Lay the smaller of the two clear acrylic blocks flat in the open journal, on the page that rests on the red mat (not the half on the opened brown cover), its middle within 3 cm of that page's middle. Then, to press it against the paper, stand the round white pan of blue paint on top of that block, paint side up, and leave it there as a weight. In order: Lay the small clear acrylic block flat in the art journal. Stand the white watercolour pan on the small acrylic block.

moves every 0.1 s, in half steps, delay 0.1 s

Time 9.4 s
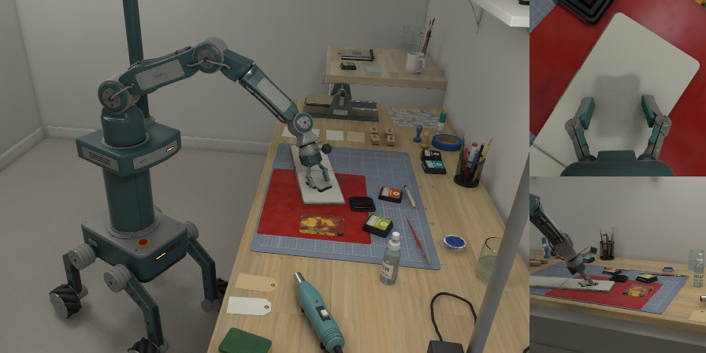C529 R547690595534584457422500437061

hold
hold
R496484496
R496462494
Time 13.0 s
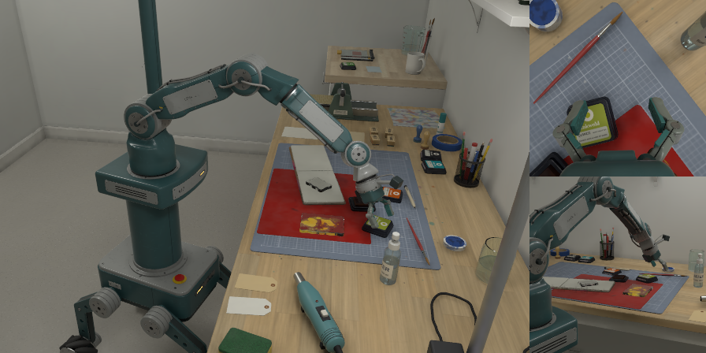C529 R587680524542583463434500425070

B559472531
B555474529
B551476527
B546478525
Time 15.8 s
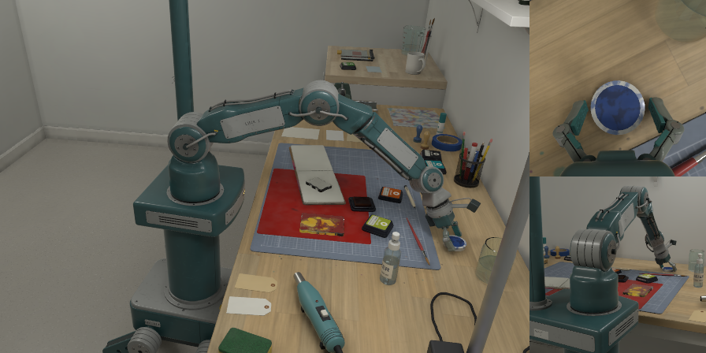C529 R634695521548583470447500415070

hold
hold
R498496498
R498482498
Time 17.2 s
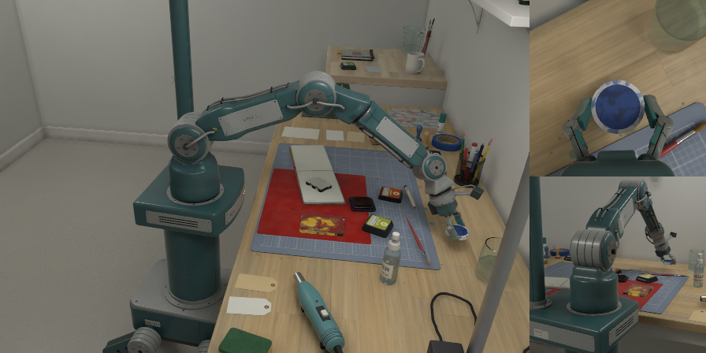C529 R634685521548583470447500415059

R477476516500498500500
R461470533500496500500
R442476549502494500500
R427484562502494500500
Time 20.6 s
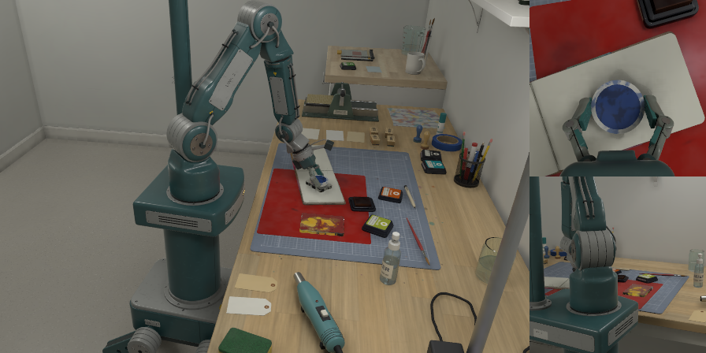C529 R548689596555582487477500403059

hold
hold
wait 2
R498496498500500500511
hold
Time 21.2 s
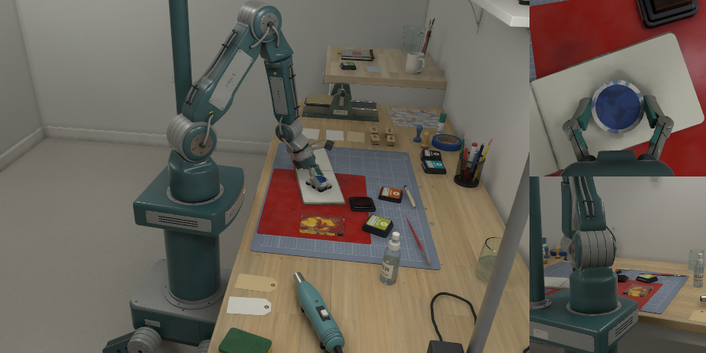C529 R548689596555582487477500403059

hold
R498498500
hold
R498484498
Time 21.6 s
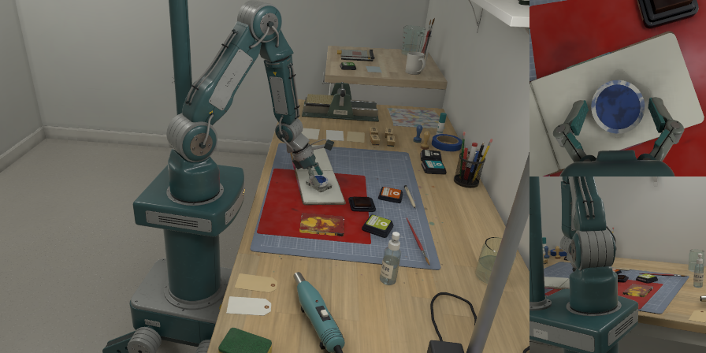C529 R548689596555583487477500403070

R496464498
R490444501
R482432505
R474426506
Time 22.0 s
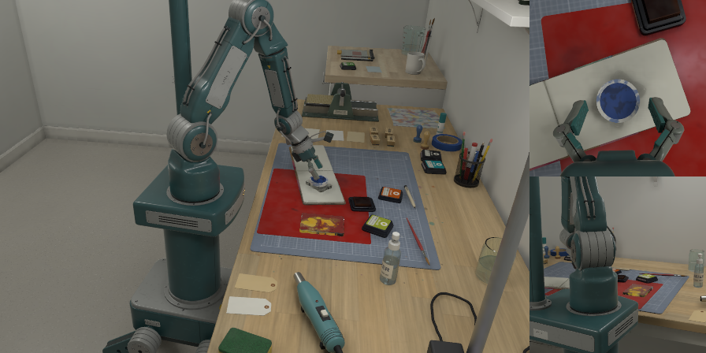C529 R546680597555583487477500403070

R468432507
R468440507
R472450506
R480468504
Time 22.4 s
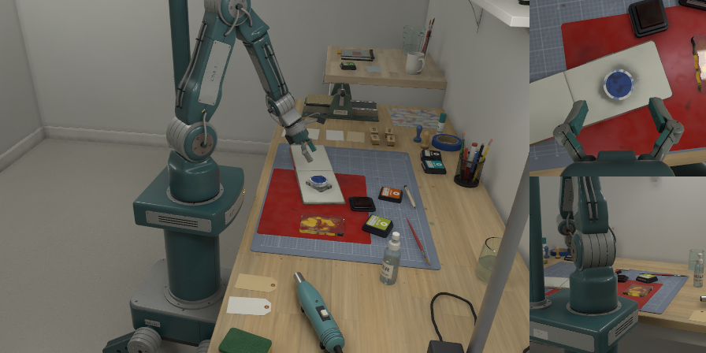C529 R540667598555583487477500403070

R490486501
hold
hold
hold
hold
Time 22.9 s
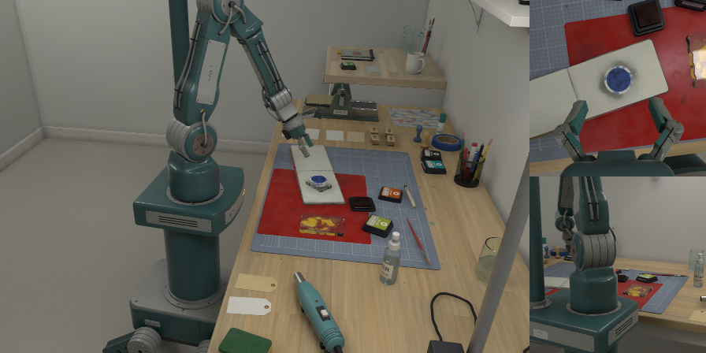C529 R538664599555583487477500403070

R500498498
R502498500
hold
hold
hold
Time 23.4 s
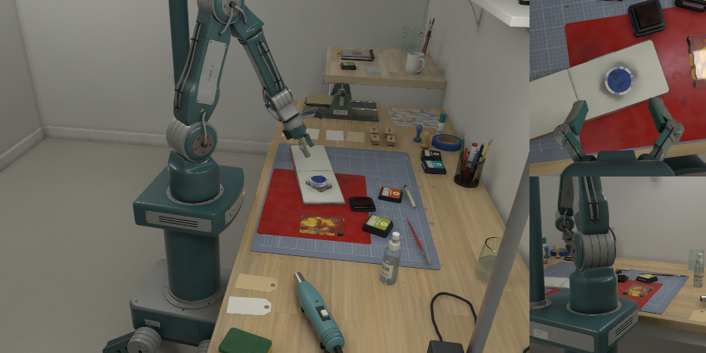C529 R538664599555583487477500403070

hold
hold
hold
hold
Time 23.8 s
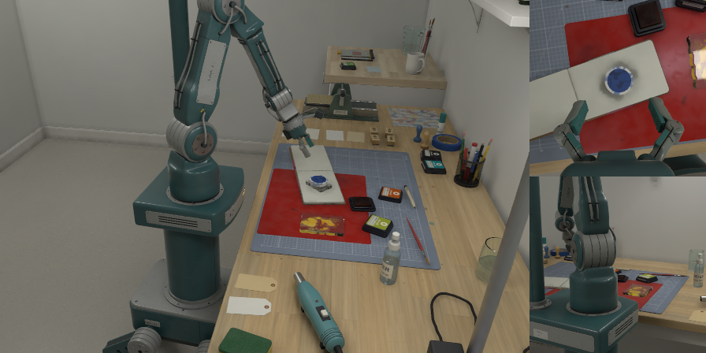C529 R538664599555583487477500403070

hold
R498496498
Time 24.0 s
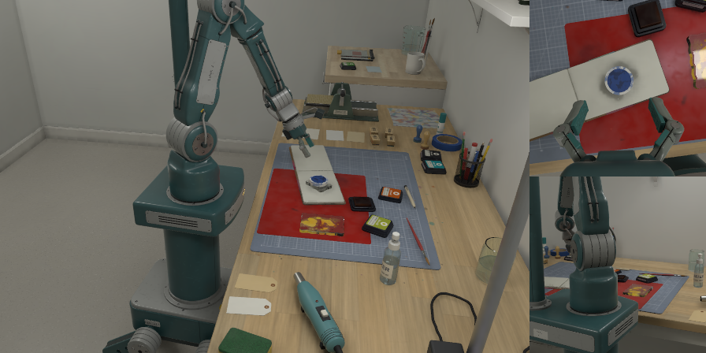C529 R538664599555583487477500403070

done
